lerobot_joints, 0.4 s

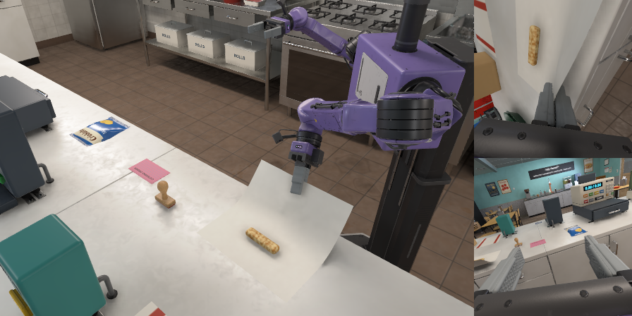R joints 138 132 70 125 110 59 -56, 424 -427 1188, 85 52 -7, 52 -85 -3, 94. L joints 124 47 49 137 29 125 -2, 397 279 973, 28 62 -74, -56 -52 -65, 6. Torso joints 753. Camera 592 1000 1595, -4 -82 -58, -100 6 -2
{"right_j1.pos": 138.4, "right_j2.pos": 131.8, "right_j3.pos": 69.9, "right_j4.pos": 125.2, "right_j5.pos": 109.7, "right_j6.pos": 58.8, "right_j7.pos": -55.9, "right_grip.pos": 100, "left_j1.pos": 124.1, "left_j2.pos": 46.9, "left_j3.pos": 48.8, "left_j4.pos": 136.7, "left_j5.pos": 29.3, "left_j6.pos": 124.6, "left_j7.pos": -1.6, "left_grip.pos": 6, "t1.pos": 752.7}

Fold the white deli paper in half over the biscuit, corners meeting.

{"right_j1.pos": 138.3, "right_j2.pos": 131.8, "right_j3.pos": 69.9, "right_j4.pos": 125.2, "right_j5.pos": 109.6, "right_j6.pos": 58.8, "right_j7.pos": -55.7, "right_grip.pos": 100, "left_j1.pos": 128.5, "left_j2.pos": 60.2, "left_j3.pos": 54.5, "left_j4.pos": 115.7, "left_j5.pos": 57.1, "left_j6.pos": 119.6, "left_j7.pos": -37.8, "left_grip.pos": 4, "t1.pos": 752.6}
